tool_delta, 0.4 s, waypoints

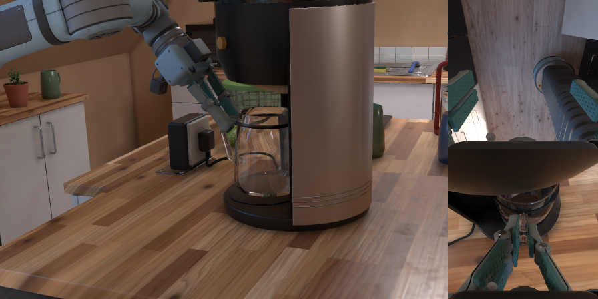R -7 216 1017, 55 76 -33, -52 0 -86, 10. L -793 175 1631, 0 100 0, 91 0 -41, 120. Camera 356, -1 25 97, 100 4 0

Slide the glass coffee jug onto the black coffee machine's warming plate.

R497503508500502500490 L500499500500500500500
